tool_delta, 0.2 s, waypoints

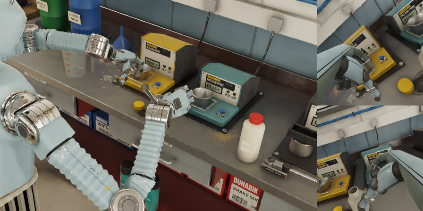R 76 795 1206, -48 56 67, 79 -4 61, 90, tips 16 36 127, 25 143 127, 6 142 127, -11 144 122, -28 146 106. L -65 823 1381, 0 100 0, -58 0 -81, 66, tips 16 -48 128, 26 -130 127, 6 -130 127, -9 -63 72, -21 -61 63. Camera 950, 3 57 82, 100 -6 0

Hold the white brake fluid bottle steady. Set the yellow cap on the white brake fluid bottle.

R492511524497517504499t500500500i500500500m500499500r500500500l500501500 L516498529500500500501t500501500i500500500m500501500r500500500l501500499
